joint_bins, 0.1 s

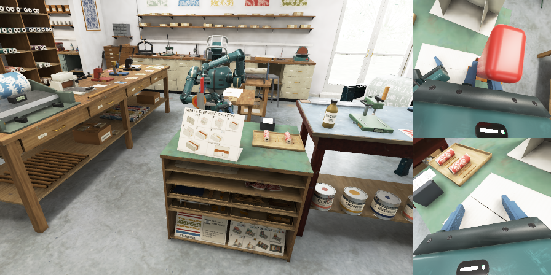R joints 59 5 -74 93 -153 55 39, 503 180 119, 56 63 -54, 74 -67 0, 84. L joints 139 2 -120 93 -79 60 85, 512 -37 303, 62 0 -79, 0 -100 -1, 22. Torso joints 374. Base. Camera 2308 337 786, -88 -16 -44, -19 98 1

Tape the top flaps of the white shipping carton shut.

128 128 128 128 128 128 128 195 128 128 128 128 128 128 128 0 128 128 128 128
